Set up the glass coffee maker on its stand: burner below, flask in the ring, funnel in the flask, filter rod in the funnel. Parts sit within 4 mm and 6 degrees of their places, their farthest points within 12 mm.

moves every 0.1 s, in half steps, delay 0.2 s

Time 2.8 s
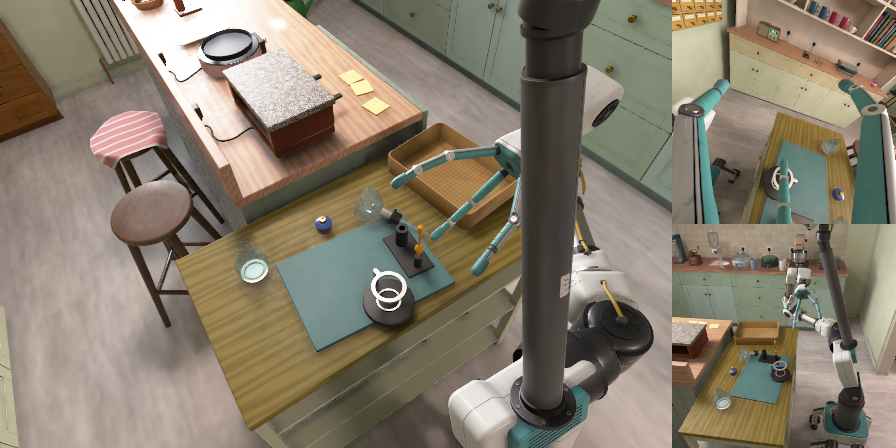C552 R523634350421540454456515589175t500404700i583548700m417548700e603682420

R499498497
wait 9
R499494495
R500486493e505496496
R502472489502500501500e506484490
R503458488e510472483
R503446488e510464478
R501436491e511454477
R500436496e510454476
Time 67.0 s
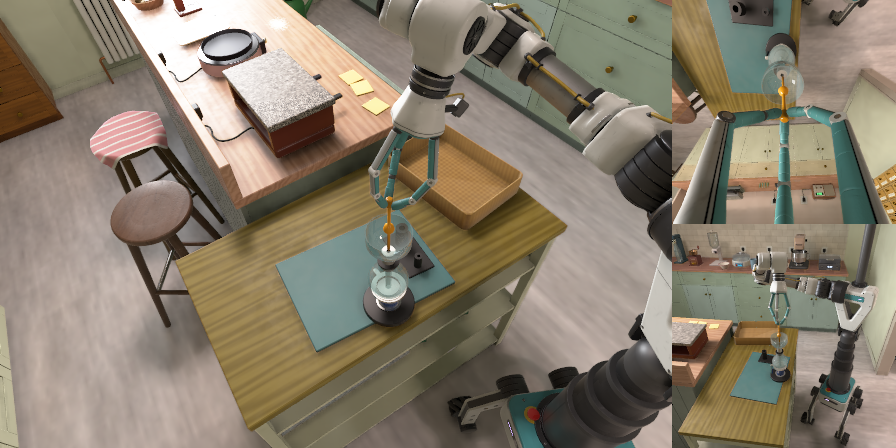C552 R507641372472594481500481402008t500490698i510506699m492506699e569616451

hold
R503498499
R502500501
R502502501
R503502499
R504504498
R504504498
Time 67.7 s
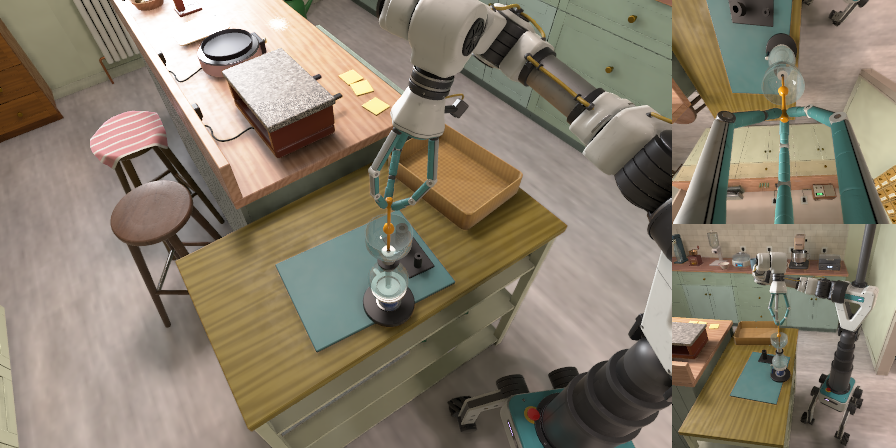C552 R507642373472594481500481402008t500490698i510506699m492506699e569616451

R504504498
R502504497
R502502497
hold
hold
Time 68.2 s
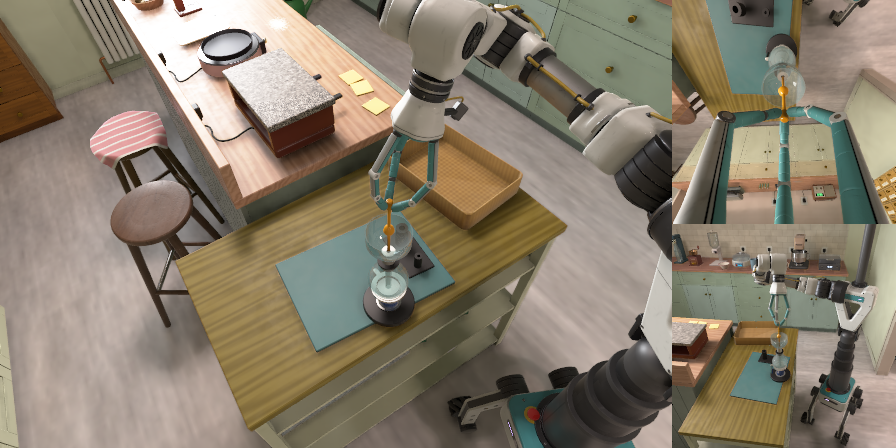C552 R507644372472594481500481402008t500490698i510506699m492506699e570617451

hold
R504504498
R504514498
R504528498
R503538499
R501546498
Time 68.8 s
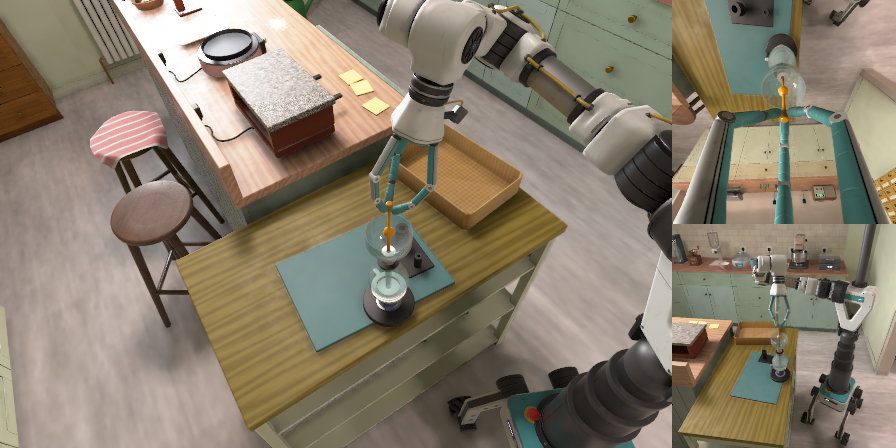C552 R507646372472594481500481402008t500490698i510506699m492506699e570618452

R501550498
R502546497e521512512
R505538496e517512510
R504526498e516510509
R504518498e512510507
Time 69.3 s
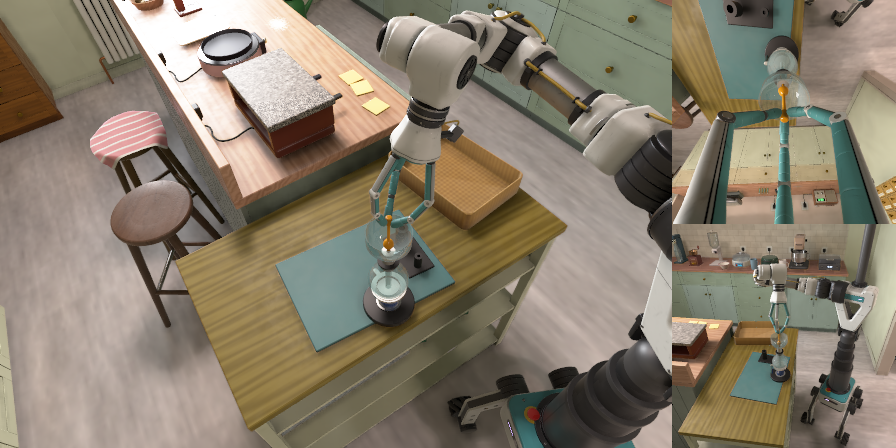C552 R507656372472594481500481402008t500490698i510506699m492506699e573621454

R501510498
hold
hold
R504498498
hold
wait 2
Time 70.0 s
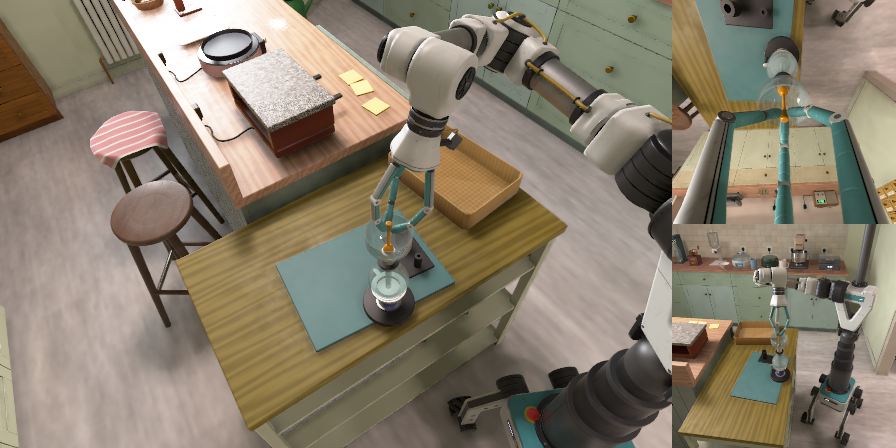C552 R507659372472594481500481402008t500490698i510506699m492506699e574622454

Rt501508497i487492494m512492495
Rt500503499i495497498m504497498
Rt500499500i501500500m500501500
Rt500499500i501501500m499501500
Rt500498500i501501500m499501500
Rt500498500i502501500m498501500
Rt500495500i505503500m494503500
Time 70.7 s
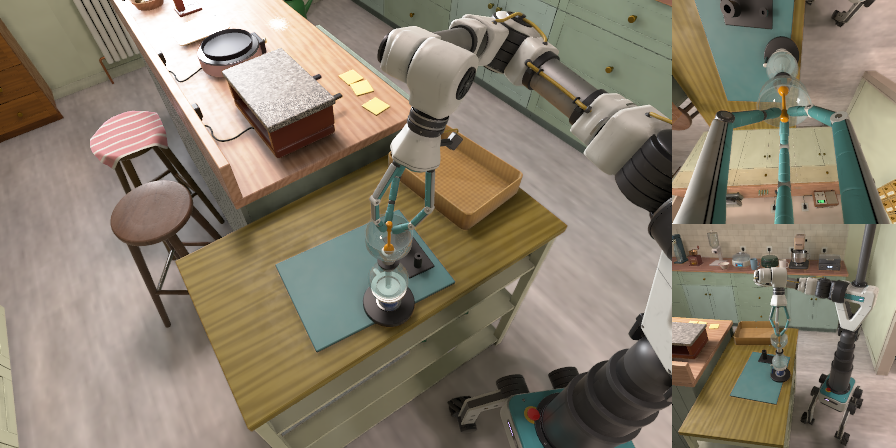C552 R507659372472594481500481402013t500487699i512507699m490507699e574622454

Rt500493500i506504500m493504500
Rt500493500m494503500
hold
R502496497
R502486497m499500500
R503472499
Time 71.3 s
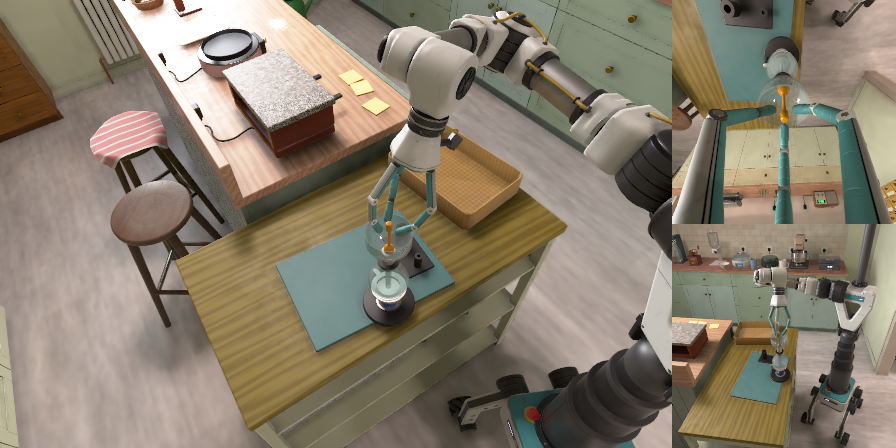C552 R507659372472594481500481402029t500479699i518511699m482511699e574622454

R508458502
R517450507t500496501i503502500m497502500
R541456521t500490501i508505500m492505500
R564466537t500486500i513507500m487507500
R585474552t500489500
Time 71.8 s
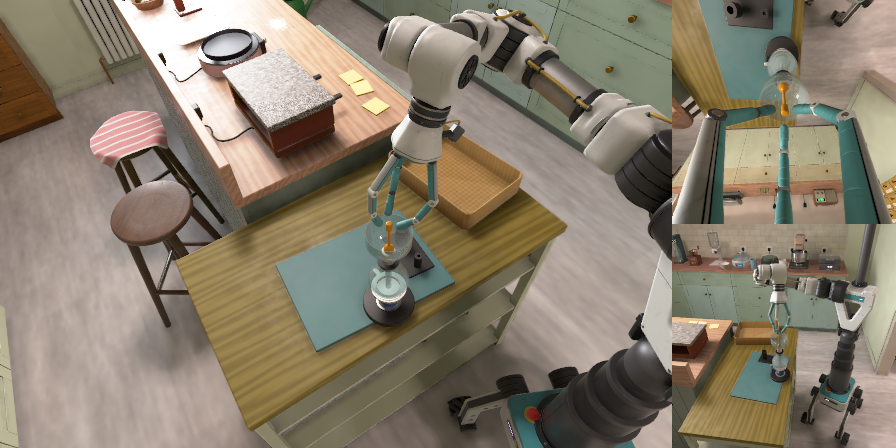C552 R508652373472594481500481402033t500477699i520512699m480511699e574620454

R595476560
R589480554501500498500
R575482546
R555486532
R537490519
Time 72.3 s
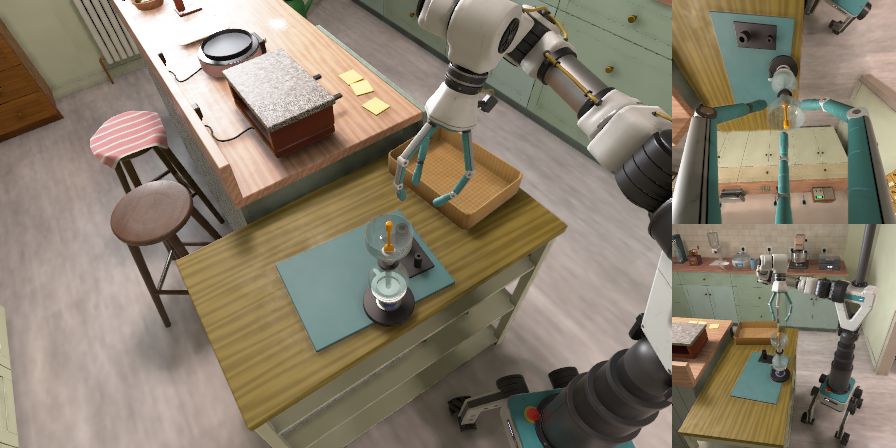C552 R525648384471594481500480402060t500464700i532518699m468518699e590624461

R521494508
hold
hold
hold
hold
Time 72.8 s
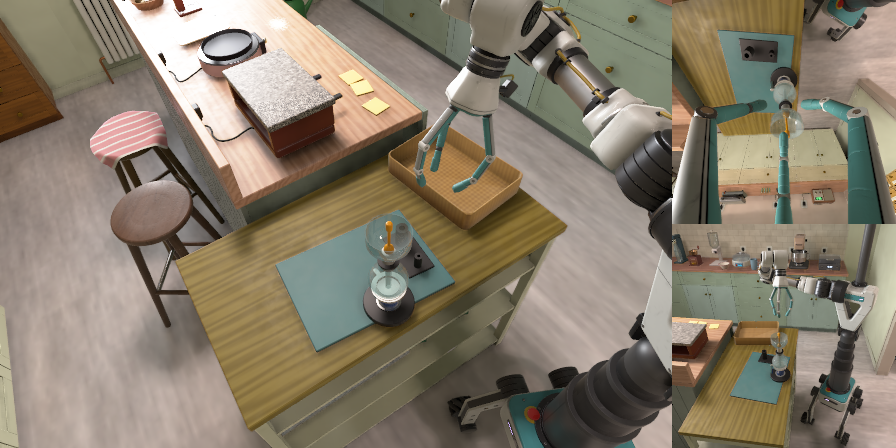C552 R531646388472594482500481402060t500464700i532518699m468518699e594625462

hold
hold
hold
hold
hold
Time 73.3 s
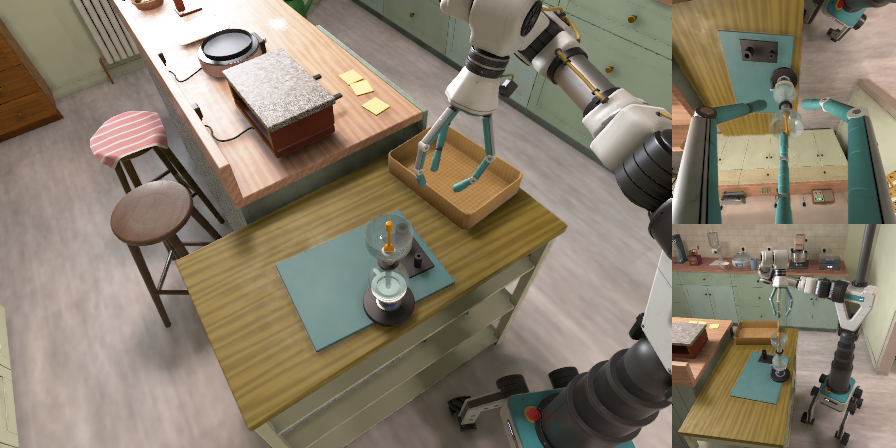C552 R531646388472594482500481402060t500464700i532518699m468518699e594625462

hold
hold
hold
hold
hold
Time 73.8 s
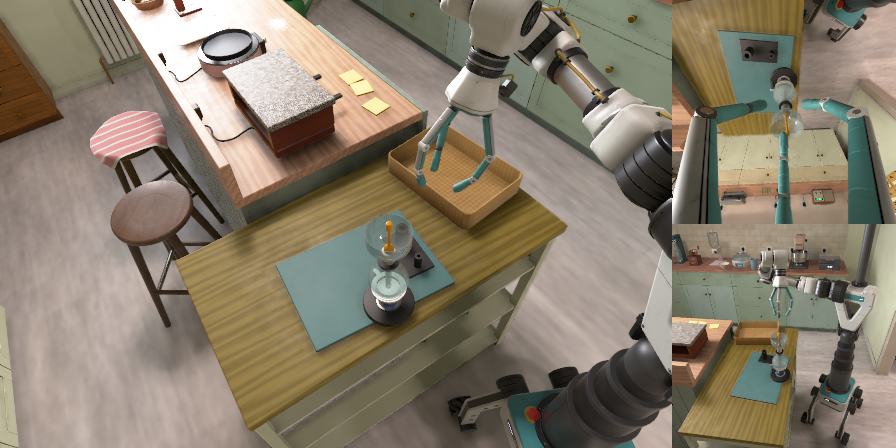C552 R531646388472594482500481402060t500464700i532518699m468518699e594625462

done
